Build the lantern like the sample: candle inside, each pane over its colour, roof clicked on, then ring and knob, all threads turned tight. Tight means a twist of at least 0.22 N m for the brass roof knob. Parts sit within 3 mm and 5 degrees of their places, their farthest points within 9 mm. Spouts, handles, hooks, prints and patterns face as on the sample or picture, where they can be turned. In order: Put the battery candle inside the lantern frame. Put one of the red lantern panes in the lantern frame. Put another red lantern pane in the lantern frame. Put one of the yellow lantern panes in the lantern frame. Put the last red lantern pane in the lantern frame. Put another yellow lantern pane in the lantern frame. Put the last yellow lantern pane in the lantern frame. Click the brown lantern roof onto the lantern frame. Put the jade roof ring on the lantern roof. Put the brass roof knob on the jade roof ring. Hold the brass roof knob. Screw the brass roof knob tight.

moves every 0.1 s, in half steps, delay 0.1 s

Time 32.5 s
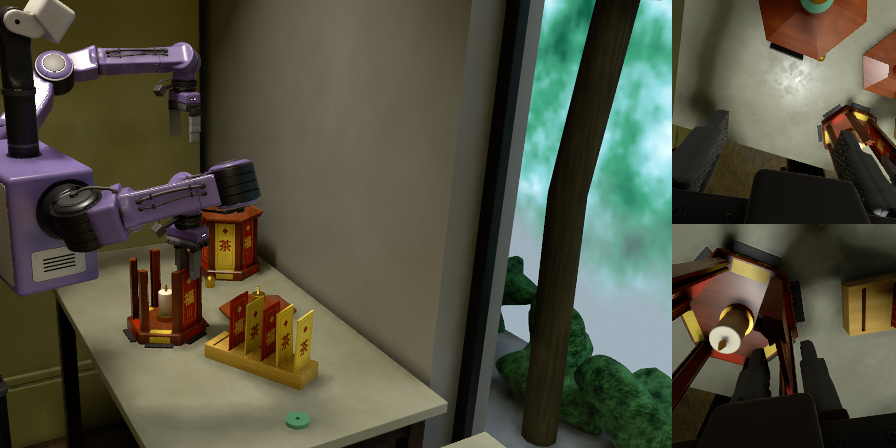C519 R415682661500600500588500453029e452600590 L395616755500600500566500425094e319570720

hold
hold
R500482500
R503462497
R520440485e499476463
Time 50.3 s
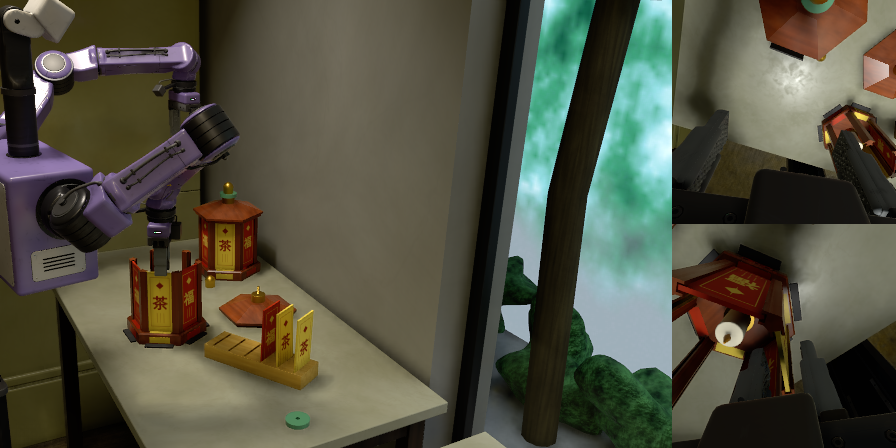C519 R402674650500600500509500400029e441576589 L395616755500600500566500425094e319570720

R619492453500450500500e536556387
R625502453500448500500e531564391
R626506451498450499500e522564399
R626510451498450499500
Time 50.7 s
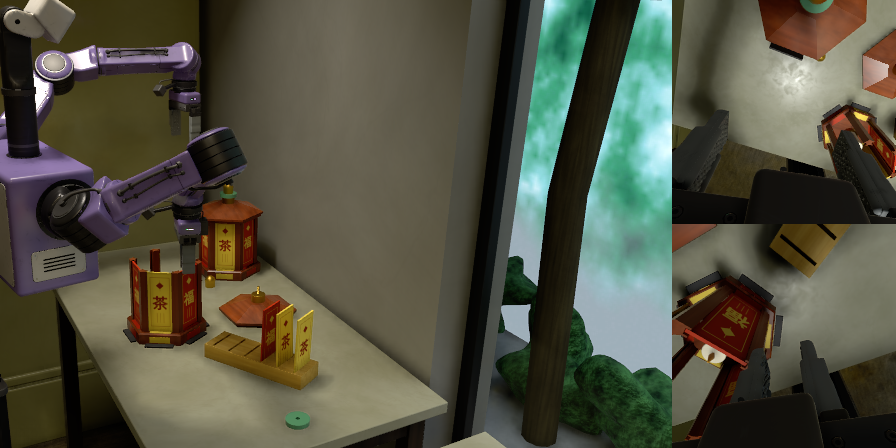C519 R418670645499600500532501405029e447584570 L395616755500600500566500425094e319570720

R625512450498450499500
R625514450498448499500
R626514451498448499500e498554436
R626512451500448497500e496552445
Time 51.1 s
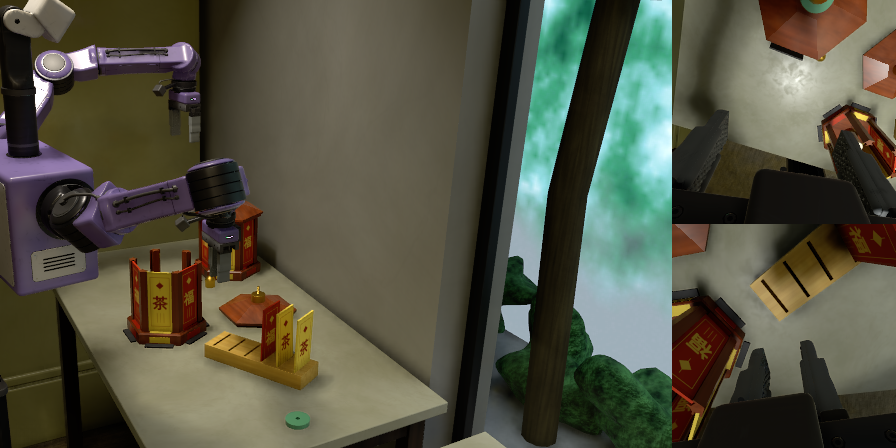C519 R440672636499600500560501420029e448593556 L395616755500600500566500425094e319570720

R626512451500450497500e494544454
R619514453498452499500e495536465
R595522464498458499500e500530482
R564528475498468499500
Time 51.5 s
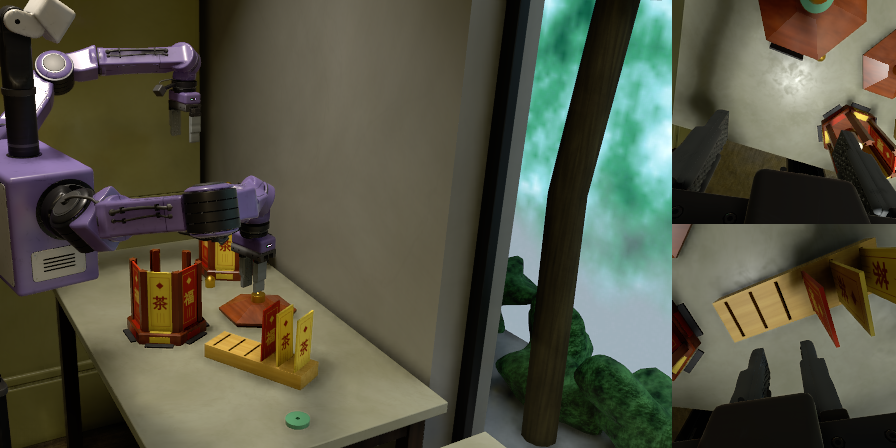C519 R460673629499600501580501440029e447601548 L395616755500600500566500425094e319570720

R534524487
hold
hold
hold
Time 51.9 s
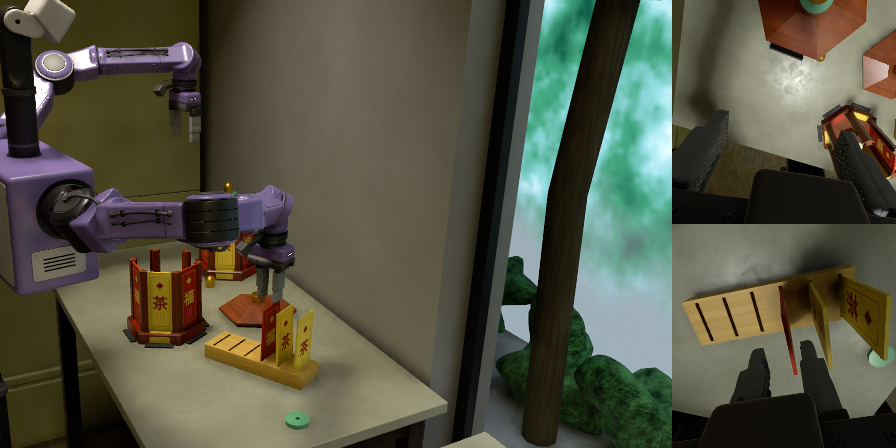C519 R468677626499600500587500451029e448604547 L395616755500600500566500425094e319570720

hold
R500500500500498500500
hold
hold
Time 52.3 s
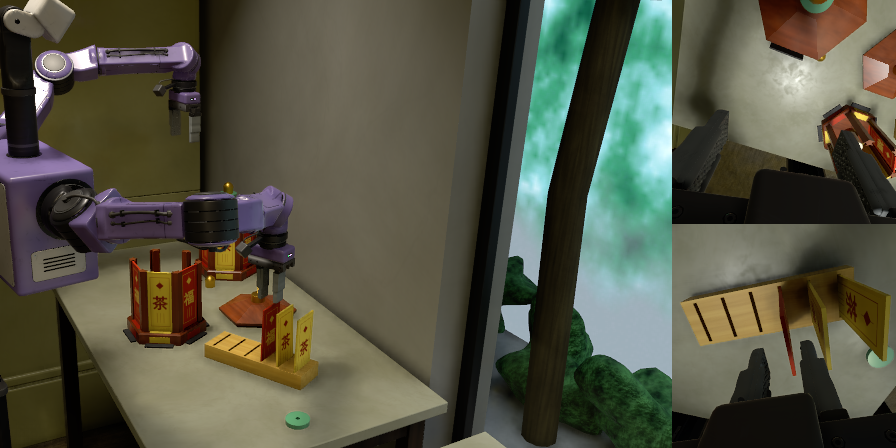C519 R468677626500600500588500452029e448604546 L395616755500600500566500425094e319570720

hold
R500516500
R500532500500498500500
R500548500
R499552502
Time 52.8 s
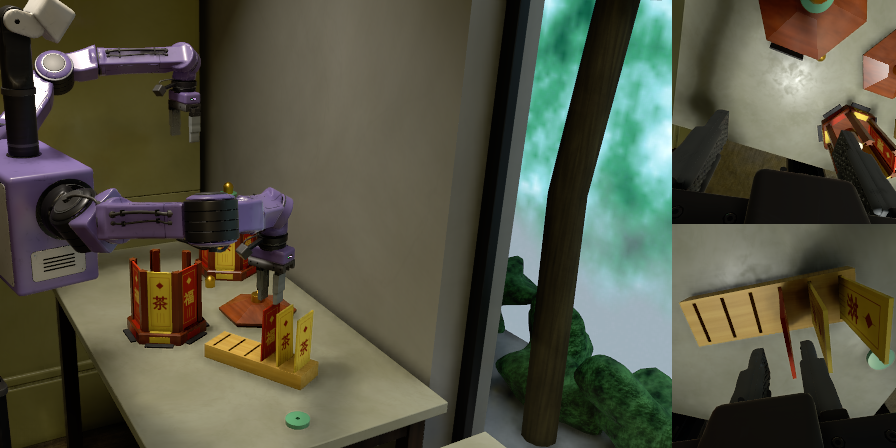C519 R468679626500600500588500452029e448604547 L395616755500600500566500425094e319570720

R500544500
R500528500
R500514500
hold
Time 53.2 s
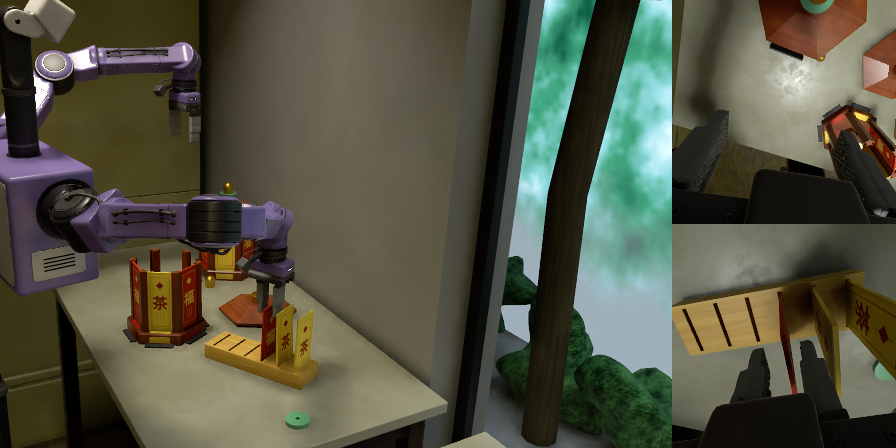C519 R468687626500600500588500453029e449606549 L395616755500600500566500425094e319570720

hold
R500500500500500500471
hold
hold
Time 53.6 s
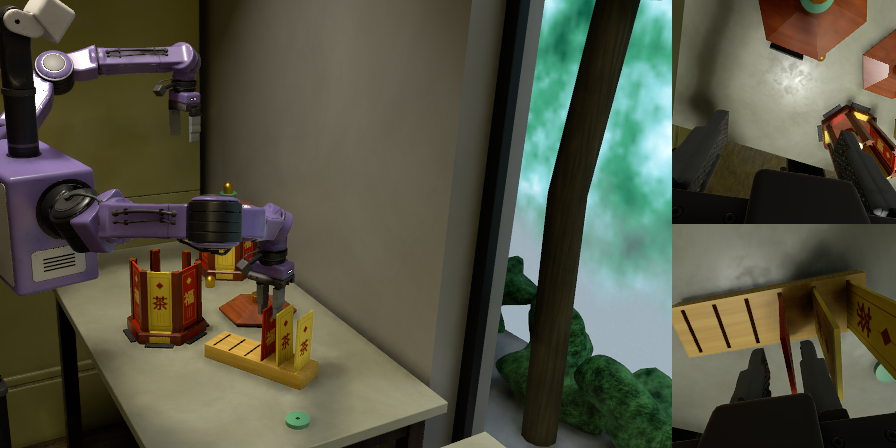C519 R468687626500600500588500453027e449606549 L395616755500600500566500425094e319570720

hold
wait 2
R498482499
R497458500
R499422502
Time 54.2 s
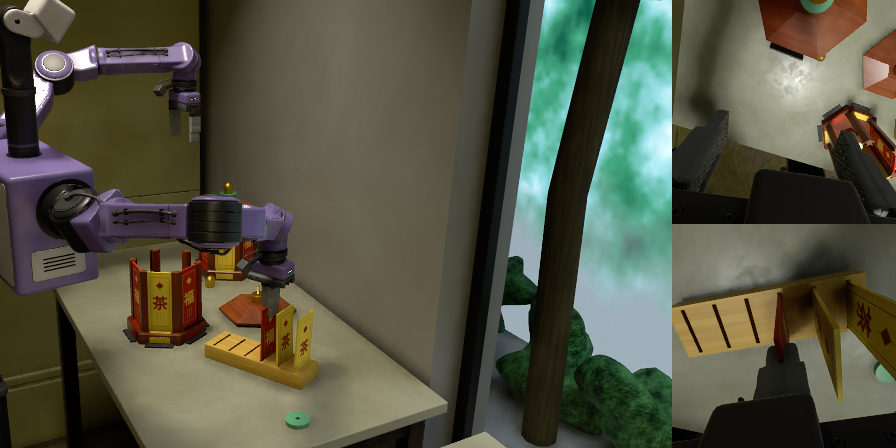C519 R468687626500600500588500453002e449606549 L395616755500600500566500425094e319570720

R493394505500504500500
R472386524500514497500e492464501
R447392545500526497500
R426402564500534497500
